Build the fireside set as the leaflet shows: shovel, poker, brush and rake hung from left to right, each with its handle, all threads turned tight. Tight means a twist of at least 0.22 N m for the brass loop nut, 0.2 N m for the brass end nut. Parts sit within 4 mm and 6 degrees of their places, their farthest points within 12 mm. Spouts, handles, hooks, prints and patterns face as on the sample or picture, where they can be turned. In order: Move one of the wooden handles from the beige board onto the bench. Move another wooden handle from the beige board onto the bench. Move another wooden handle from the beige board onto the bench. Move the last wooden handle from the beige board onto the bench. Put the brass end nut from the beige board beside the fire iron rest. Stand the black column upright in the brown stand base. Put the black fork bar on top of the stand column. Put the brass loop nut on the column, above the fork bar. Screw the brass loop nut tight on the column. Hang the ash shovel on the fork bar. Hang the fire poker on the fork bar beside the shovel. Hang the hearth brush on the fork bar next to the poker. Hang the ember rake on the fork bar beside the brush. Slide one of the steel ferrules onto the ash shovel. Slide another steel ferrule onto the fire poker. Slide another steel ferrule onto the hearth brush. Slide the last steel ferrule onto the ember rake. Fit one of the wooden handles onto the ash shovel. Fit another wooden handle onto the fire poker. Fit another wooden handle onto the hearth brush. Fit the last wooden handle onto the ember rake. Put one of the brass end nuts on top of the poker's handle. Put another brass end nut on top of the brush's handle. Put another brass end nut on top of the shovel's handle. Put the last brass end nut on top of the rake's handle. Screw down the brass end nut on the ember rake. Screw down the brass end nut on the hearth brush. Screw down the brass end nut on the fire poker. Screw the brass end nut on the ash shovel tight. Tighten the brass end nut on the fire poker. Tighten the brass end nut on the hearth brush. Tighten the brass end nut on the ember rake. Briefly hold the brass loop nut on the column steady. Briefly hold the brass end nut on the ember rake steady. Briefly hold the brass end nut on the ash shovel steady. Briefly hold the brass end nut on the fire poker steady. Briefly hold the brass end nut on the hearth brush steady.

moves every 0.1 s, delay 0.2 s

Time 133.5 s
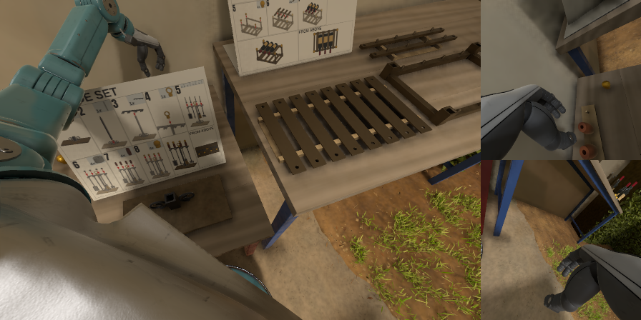C559 R585674173500600500554500584050t515514625i521580625m504579625e554562128 L426609409489599490452486413041t515481624i521425626m504425625e411567324 E533559

hold
Le493491500
Le488484500
Le488482500
Le490484500
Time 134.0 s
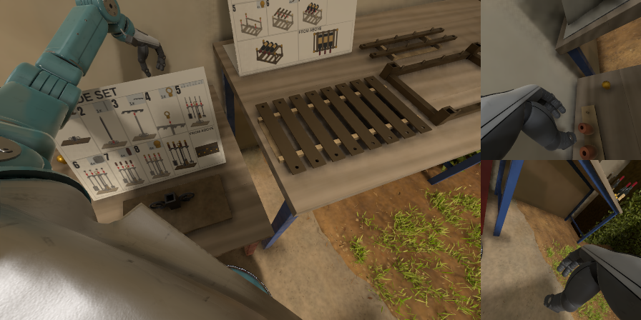C559 R585674173500600500554500584050t515514625i521580625m504579625e554562128 L426609409489599490452486413041t515481624i521425626m504425625e410566324 E533559

Le491484500
Le493485501
Le494484501
Le496486501
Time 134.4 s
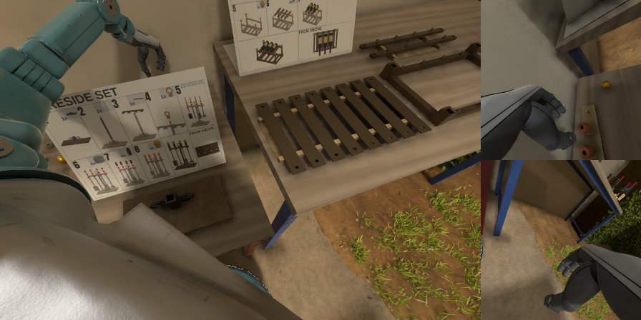C559 R585674173500600500554500584050t515514625i521580625m504579625e554562128 L426609409489599490452486413041t515481624i521425626m504425625e406559324 E533559

Le497487501
Le498488502
Le498488502
Le498489501
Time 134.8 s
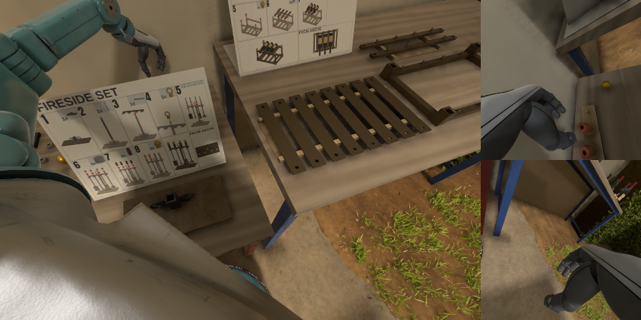C559 R585674173500600500554500584050t515514625i521580625m504579625e554562128 L426609410489599490452486413041t515481624i521425626m504425625e404553325 E533559

Le499489502
Le500490502
Le500490501
L500500500e501490502
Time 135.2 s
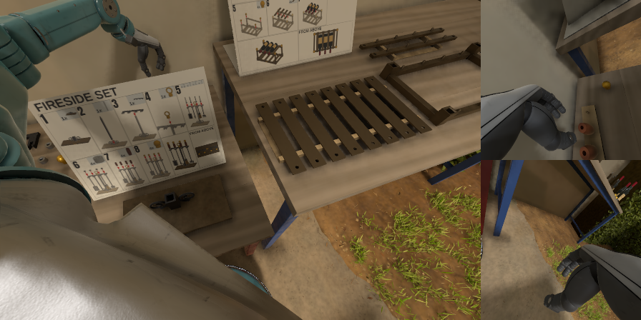C559 R585674173500600500554500584050t515514625i521580625m504579625e554562128 L426609409489599490452486413041t515481624i521425626m504425625e403548325 E533559

Le501490502
Le501490501
Le502490503
hold
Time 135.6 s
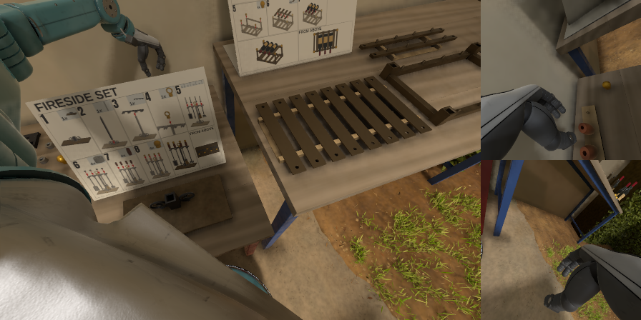C559 R585674173500600500554500584050t515514625i521580625m504579625e554562128 L426609410489599490452486413041t515481624i521425626m504425625e404544326 E533559

Le503490503
hold
Le503489502
Le504488502
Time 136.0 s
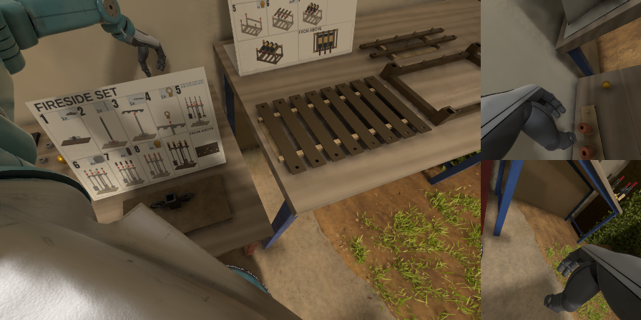C559 R585674173500600500554500584050t515514625i521580625m504579625e554562128 L426609410489599490452486413041t515481624i521425626m504425625e404540327 E533559

Le505489504
Le505490503
hold
hold
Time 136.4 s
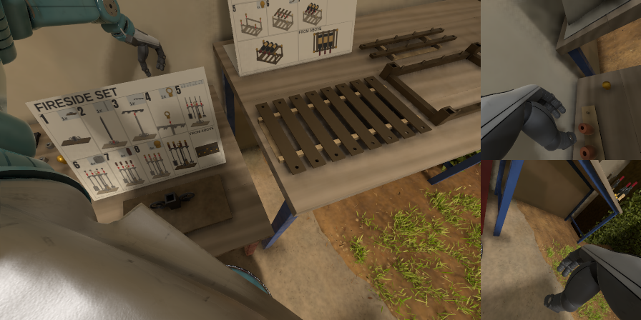C559 R585674173500600500554500584050t515514625i521580625m504579625e554562128 L426609410489599490452486413041t515481624i521425626m504425625e406535328 E533559

hold
L499511500
L499521500
L500530500500500501500e505518504
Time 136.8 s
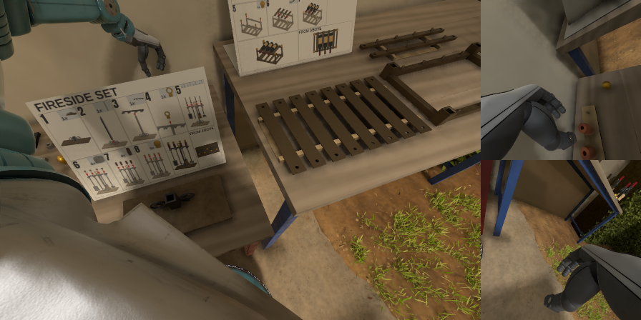C559 R585674173500600500554500584050t515514625i521580625m504579625e554562128 L426609410489599490452486413041t515481624i521425626m504425625e407534328 E533559

L501532500e505522503
L500532500
L500528500
L500524500
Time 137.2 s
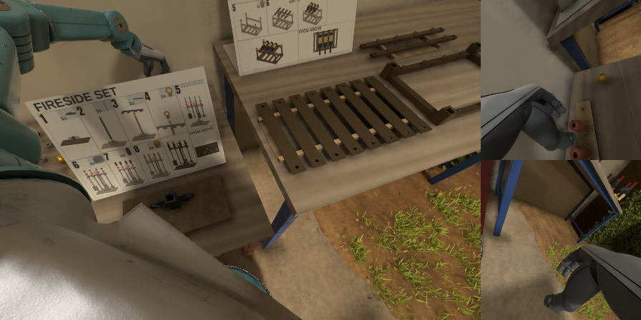C559 R585674173500600500554500584050t515514625i521580625m504579625e554561128 L426621409488599490453485413041t515481624i521425626m504425625e409540329 E533559

L500520500
L500518500
L500515500
L500509500
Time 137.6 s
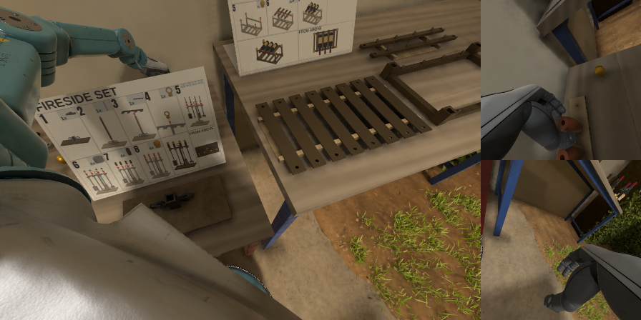C559 R585674173500600500554500584050t515514625i521580625m504579625e554561128 L426631409488599490453486413041t515481624i521425626m504425625e412547331 E533559

L500503500
hold
L500500500t500496500i500504499m500502500
Lt500494500i500506499m500504500
Li500505500m500504500
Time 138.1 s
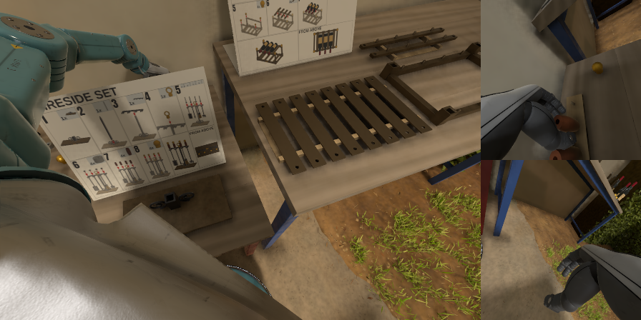C559 R585674173500600500554500584050t515514625i521580625m504579625e554562128 L426635409488599490453486413041t515481624i521425626m504425625e414550331 E533559

Lt500496500i500504500m500504500
Lt500496500i500504500m500504500
Lt500496500i500505500m500504500
Lt500496500m500504500
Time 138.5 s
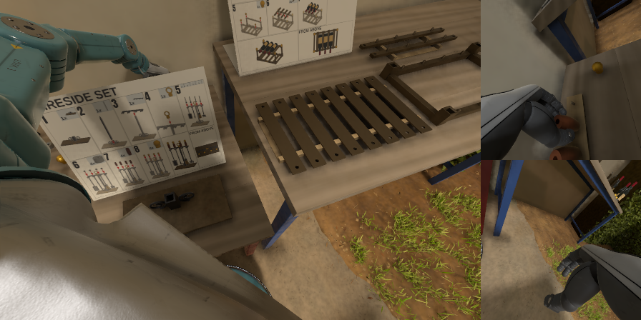C559 R585674173500600500554500584050t515514625i521580625m504579625e554562128 L426635409488599490453486413029t515475624i521431625m504430625e414550331 E533559

Lt500496500i500502500m500504500
Lt500501500i500499500m500504500
Lt500495499i500503499m500501500
Lt501488497i500508498m500502499
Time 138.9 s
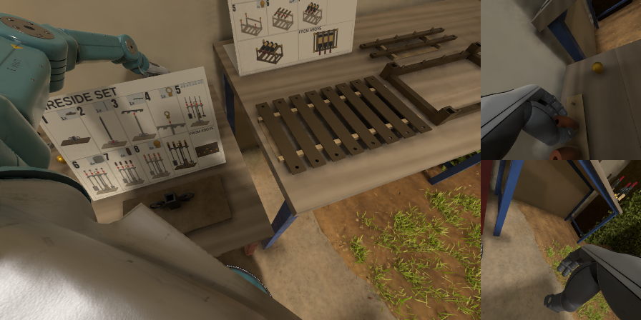C559 R585674173500600500554500584050t515514625i521580625m504579625e554562128 L426635409488599490453486413024t515473625i521434625m504434625e414550331 E533559

Lt501485496i499509498
Lm500503498
Li499509497m500505498
hold
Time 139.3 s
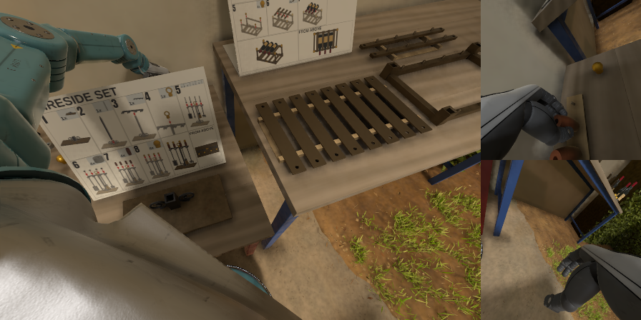C559 R585674173500600500554500584050t515514625i521580625m504579625e554562128 L426635409488599490453486413021t516471624i521435625m504434625e414550331 E533559

Lt501487496i500510497
Lt501486496
L500499500
L500491500t501485496
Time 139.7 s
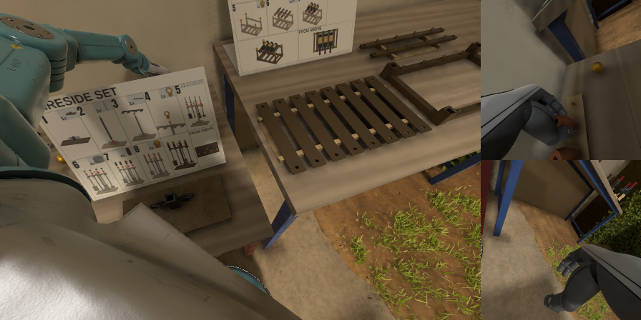C559 R585674173500600500554500584050t515514625i521580625m504579625e554562128 L426635409488599490453486413021t516471624i521436625m504434625e414550331 E533559

L500483500i499510497m500505498
L499477500
L500474500t501484495i499511497m501506498
L500471500
